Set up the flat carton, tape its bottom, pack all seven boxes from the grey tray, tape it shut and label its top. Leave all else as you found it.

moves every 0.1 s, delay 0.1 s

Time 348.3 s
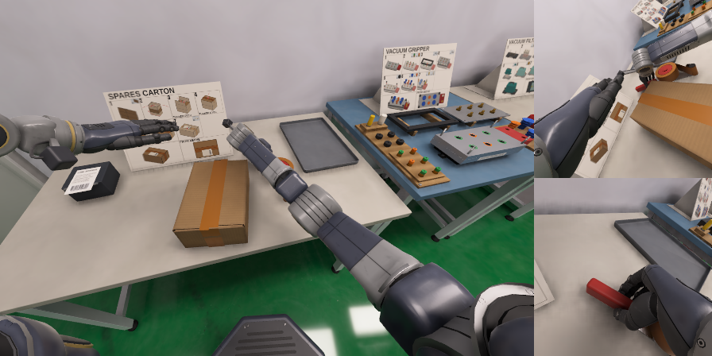C547 R488630402481596520570499571016t513530624i521561625m505561625r488559620l472558609e527589309 L429575336514597522449526418029t556396574i527357597m504347602r482355597l460377585e373570246 E497547

R503498499500500501500
R502499499
hold
hold
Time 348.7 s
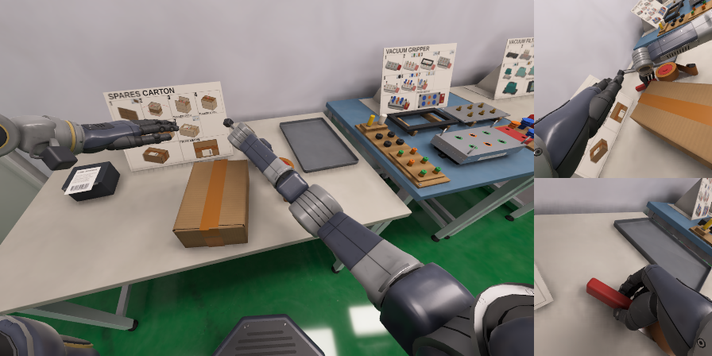C547 R489630402480596519570500571016t513530624i521561625m505561625r488559620l472557609e527589309 L429575336514597522449526418029t556396574i527357597m504347602r482355597l460377585e373570246 E497547

Rt502524492i499484494m500496499r500498500l501500500
R501499499500500500500t501509498i500494498m500499500r500499500
Rt500499500i500501500m500501500r500501500l500501500
Rt500498500i500502500m500502500r500502500l499502500
Rt500497500i500503500m500503500r500504500l499504500
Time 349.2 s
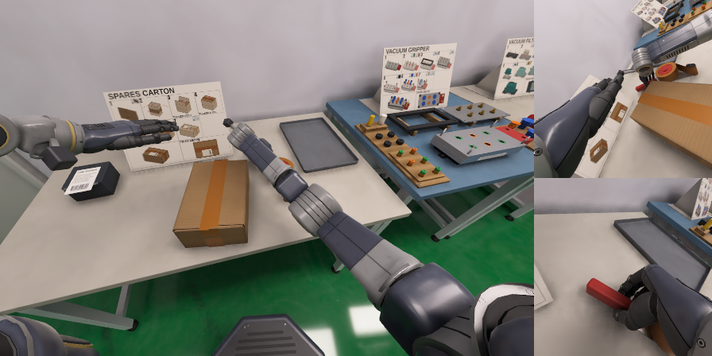C547 R488630402481596519570500571020t513528625i521563626m505562625r488560620l472558609e527588309 L429575336514597522449526418029t556396574i527357597m504347602r482355597l460377585e373570246 E497547

Rt500497500i500504500m500504500r500504500l500505500
Rt501491500i500510500m500511500r500511501l499514500
Rt501488500i500514500m500514500r500515501l500517501
Rm499512500r500512501l499514501
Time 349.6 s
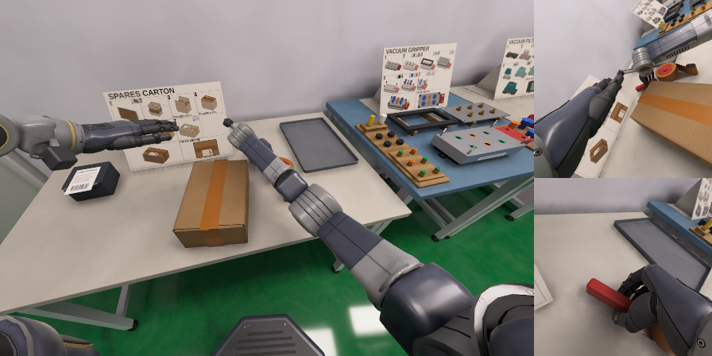C547 R488630402481596519570500571034t514521625i521570626m505570625r488568621l471568609e527588309 L429575336514597522449526418029t556396574i527357597m504347602r482355597l460377585e373570246 E497547

Rt501495500r500508501l501510500
hold
Rr500502500
R501496499
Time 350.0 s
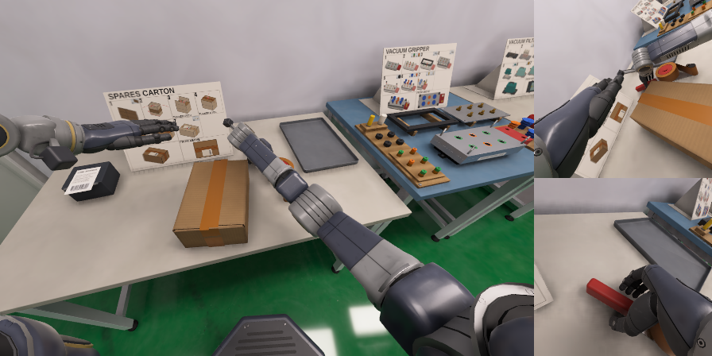C547 R488630402481596519570500571050t515514625i521579626m504579625r488579622l472582610e527588309 L429575336514597522449526418029t556396574i527357597m504347602r482355597l460377585e373570246 E497547

R501478499
R501456498
R502446494
R504446489
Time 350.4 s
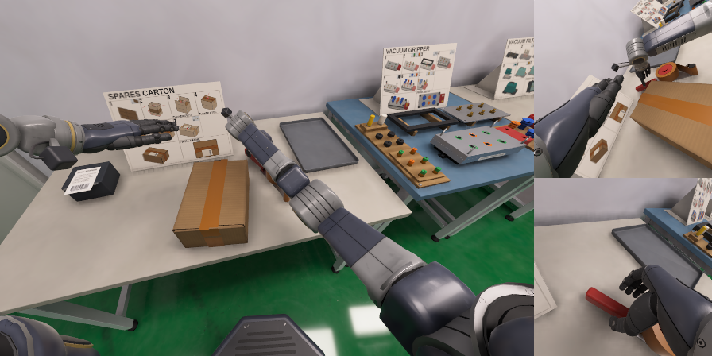C547 R489618401480596520570500571050t515514625i521579626m504579625r488579621l472582610e527586310 L429575336514597522449526418029t556396574i527357597m504347602r482355597l460377585e373570246 E497547

R511452486500501502500
R519459484500502505500e518501505
R534473483500503509500
R548484483500504513500
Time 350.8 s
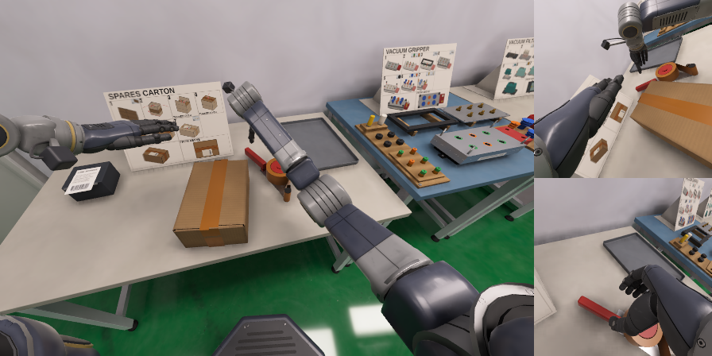C547 R494598396476595521572503570050t515514625i521579626m504579625r488579621l472582610e532584312 L429575336514597522449526418029t556396574i527357597m504347602r482355597l460377585e373570246 E497547

R555490483500505516500
R556491483501506517500
R555491483501505517500
R555491483500505516500
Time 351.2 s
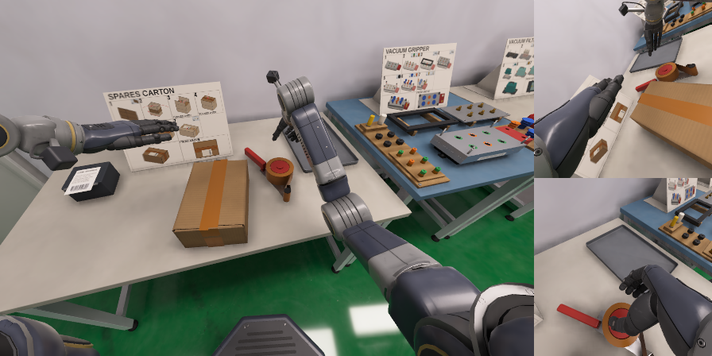C547 R516593388456586525574519564050t515514625i521579626m504579625r488579621l472582610e546596309 L429575336514597522449526418029t556396574i527357597m504347602r482355597l460377585e372570246 E497547

R555491483500506516500
R555491483500505516500e525512490
R554491483500505516500e525510490
R554491483501505516500
